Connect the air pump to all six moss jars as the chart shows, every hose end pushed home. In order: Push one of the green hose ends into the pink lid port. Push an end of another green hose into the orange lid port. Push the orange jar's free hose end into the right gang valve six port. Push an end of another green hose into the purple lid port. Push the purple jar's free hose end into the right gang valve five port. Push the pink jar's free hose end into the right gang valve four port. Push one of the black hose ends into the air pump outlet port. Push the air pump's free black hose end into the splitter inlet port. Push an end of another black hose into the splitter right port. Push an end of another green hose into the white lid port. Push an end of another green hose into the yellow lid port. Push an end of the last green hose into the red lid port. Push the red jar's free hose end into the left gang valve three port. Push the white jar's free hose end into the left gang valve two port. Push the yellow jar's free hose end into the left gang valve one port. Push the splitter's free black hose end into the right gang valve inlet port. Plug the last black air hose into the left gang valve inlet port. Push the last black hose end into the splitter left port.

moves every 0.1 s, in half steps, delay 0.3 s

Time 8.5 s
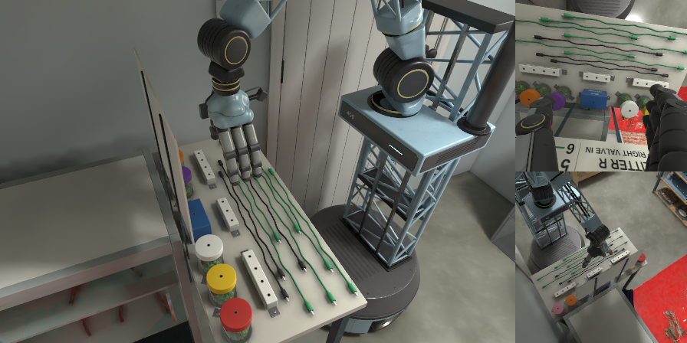C543 R484643421501600500547499412152t500408676i530590678m500590678r470590678e560509481

hold
R500494500
R500482500e500482500
R500464500e500464500
R499450502e502452501
R499444502e506452502
R500450500e502454501
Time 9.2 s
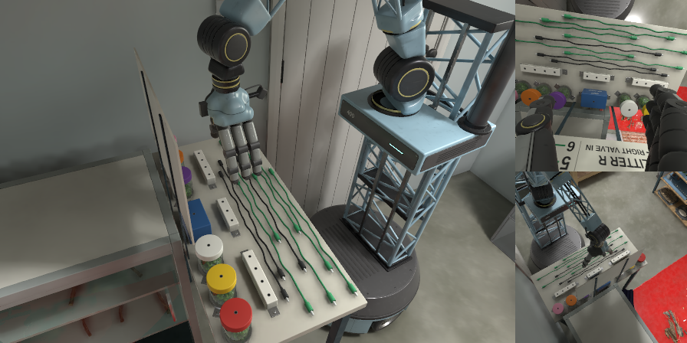C543 R484640421501600500547499412152t500408676i530590678m500590678r470590678e560508481

R500456500e498456499
R500462500e496458499
R500470500e494460498
hold
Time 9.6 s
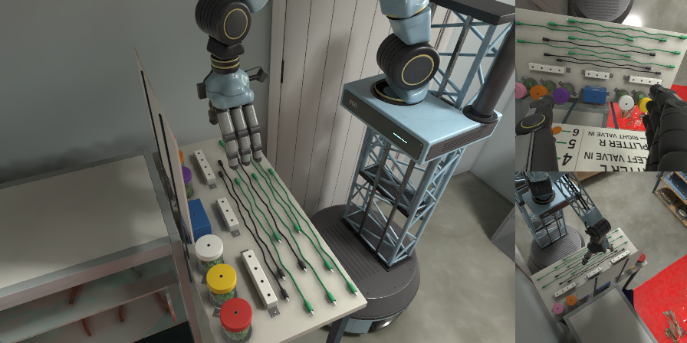C543 R485630421501600500547499412152t500408676i530590678m500590678r470590678e561498481

hold
hold
hold
hold
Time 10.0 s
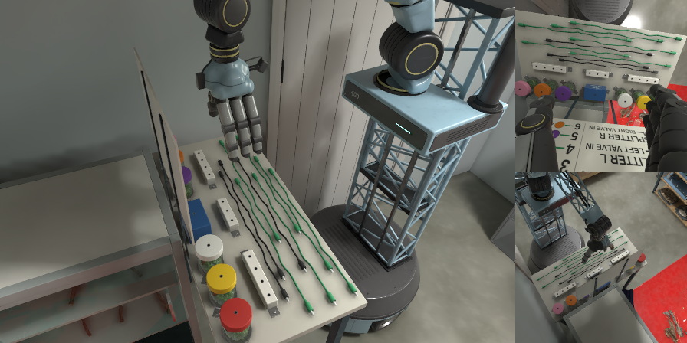C543 R484625421501600500547499412152t500408676i530590678m500590678r470590678e560491481

hold
Ri500507497r500507497
Ri500517491r500517491
Ri500523487r500523487
Ri500522486r500522486
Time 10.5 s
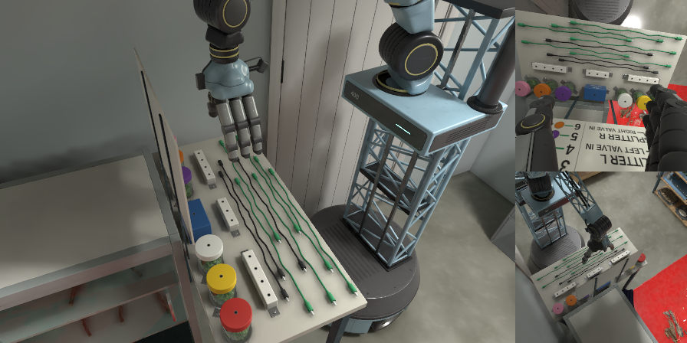C543 R484625421501600500547499412152t500408676i530590678m500590678r470590678e560491481

Ri500516489r500516489
Ri500511492r500511492
Ri500507494r500507494
Ri500504496r500504496
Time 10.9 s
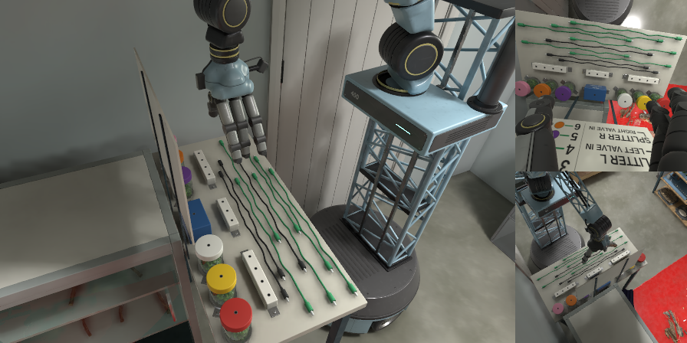C543 R484625421501600500547499412152t500407676i530615664m500590678r470615664e560491481

R503502497498502499500t500502500m500498500
R513516481495510496500t500506500m500495500
R527532465492518491500t500508500m500492500
R539548446487526487500t500510500i500501500m500490500r500501500
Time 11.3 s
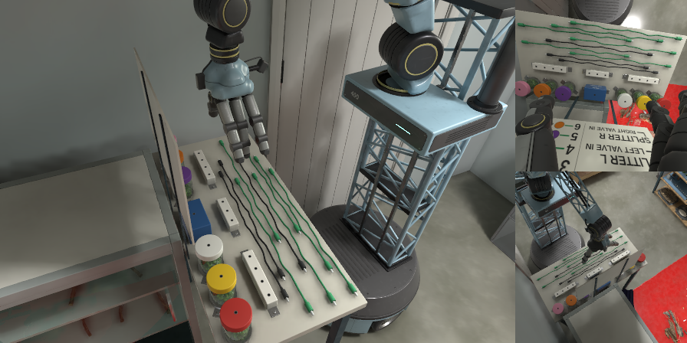C543 R484625421501600500547499412152t500407676i530623657m500590678r470623657e560491481

R550558432484532486500t500510499m500490499
R558566422479538487500t500509499m500490499
R564572416475542487500t500507500m500490500
R567576413472542489500t500506500m500490500
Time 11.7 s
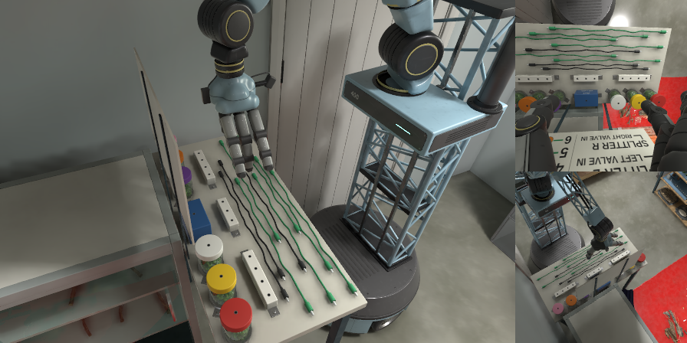C543 R491632412507599492534491406138t500418676i530626656m500579679r470626656e556493479

R567576413472542489500t500507500m500489500
R567576415471542492500t500507500m500489500
R567576413470542494500t500508500m500489500
R568572417471540499500t500508500m500489500
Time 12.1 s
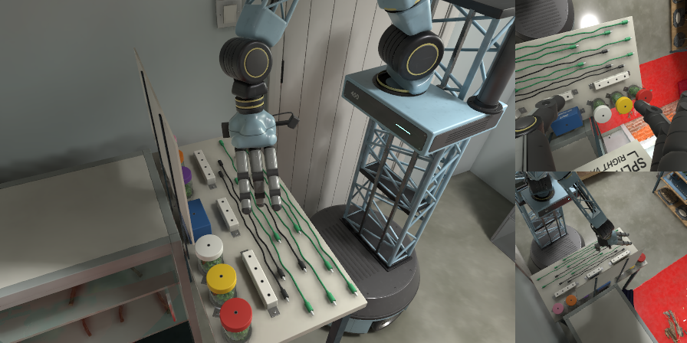C543 R504647394511596474503474404117t500426676i530625657m500567678r470625657e550497475

R565570420472538501500t500509500m500488500
R559566425474540502500t500509500m500488495
R554560427476544502500t500509500m500488490
R542546438483548501500t500509499m500489485
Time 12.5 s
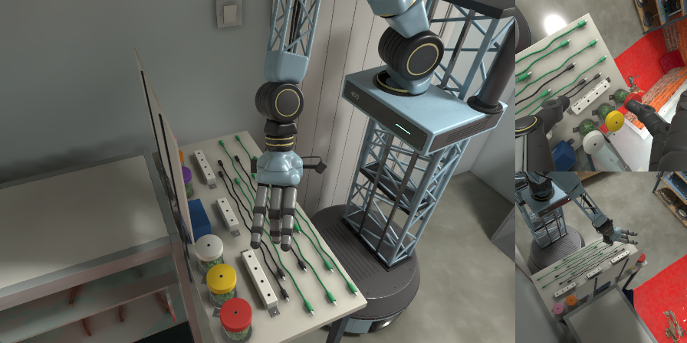C543 R517663376503589455475457413095t500435676i530625657m500553678r470625657e539505471

R529532453490552499500t500509500m500490487
R511516468497554497500t500509498m500491492
R499504483504556493500t500510493m500490497
R491496491506556489500t500511488m500494499
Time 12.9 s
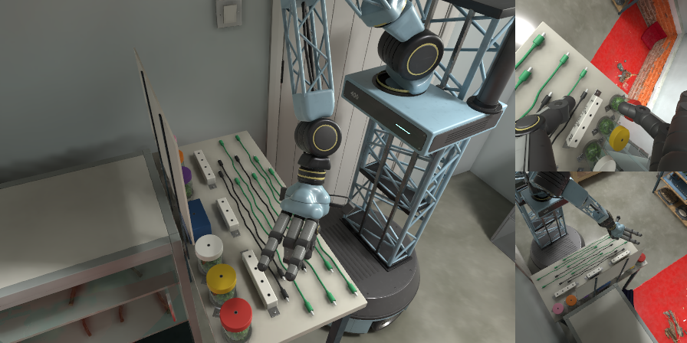C543 R527674362487583445449447432068t500445676i530625657m500537665r470625657e523519465

R485490493506556487500t500511485m500495500
R482492496504556487500t500510488m500495500
R482490496505556485500t500509493m500496500
R482492496503556484500t500507498e530490472
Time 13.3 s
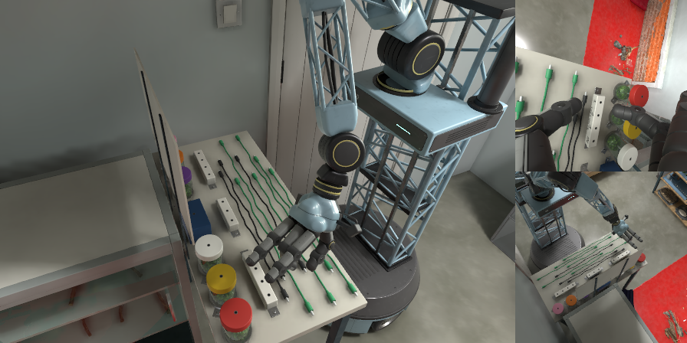C543 R526675359472585455423452457045t500458668i530625657m500527660r470625657e529519452

R483490494501554485500t500506500e515498482
R480492496499554485500t500505501
R480492496497554484500t500502500m500499500
R482492496497556484500t500504498i500498502m500494497r500498502
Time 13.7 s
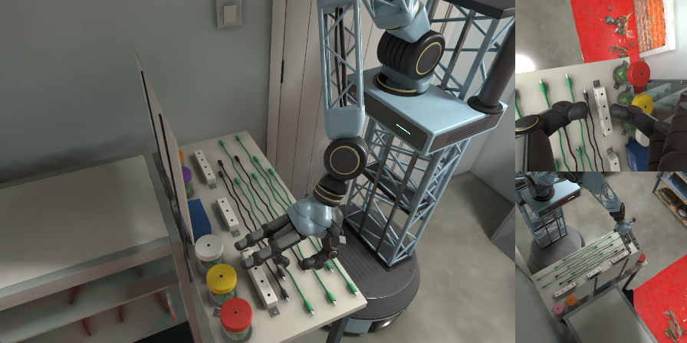C543 R522674358468590470407463491030t500469657i530625657m500523660r470625657e538515444

R482492498494556485500t500502500i500499500m500501500r500499500
R482492498492554487500t500501500m500499500
R482494498489554488500t500502501i500502498m500503502r500502498
R482494496489554488500i500503497r500503497
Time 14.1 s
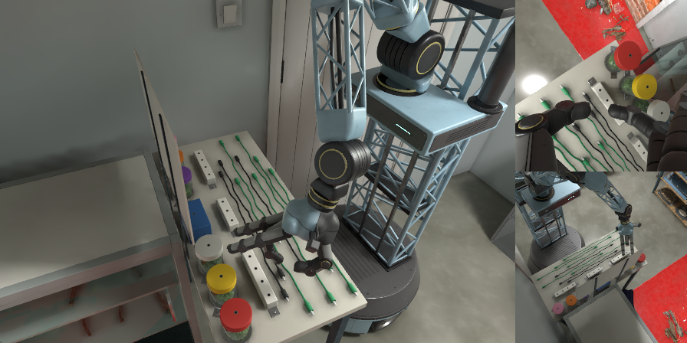C543 R518672358468593481408475529023t500473657i530624657m500520659r470624657e538516443

R482494498489554490500i500503497m500501500r500503497
R480492497486556491500i500505496r500505496
R482492498485556493500i500505496r500505496
R482492498485554493500
